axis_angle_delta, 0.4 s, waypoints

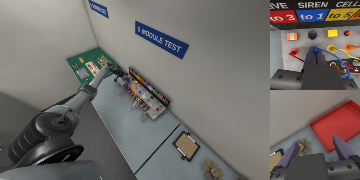R 453 -431 223, 68 -30 -67, -41 -91 0, 94. L 561 594 79, 47 -13 -87, -26 -97 0, 11. Base. Head 50 55. Camera 206 56 803, 37 44 -82, 77 -64 0

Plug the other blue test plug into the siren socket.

right position: 0.0 0.0 0.0
left position: -0.5 0.4 0.1; rotation: 0.08 0.20 -0.98 0.1; gripper: 0.0
